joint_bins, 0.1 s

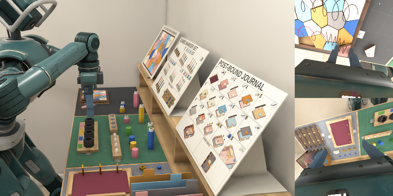R joints 111 81 -83 127 -71 109 -131, 311 -332 290, 1 0 -100, 0 100 0, 110. L joints 95 105 -114 105 -97 72 2, 273 543 46, -1 0 -100, 0 -100 0, 32. Torso joints 390. Base. Camera 325 -1344 652, 16 94 -31, 99 -16 2

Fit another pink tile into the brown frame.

128 128 128 128 128 128 128 255 128 128 128 129 128 128 129 61 128 128 128 128
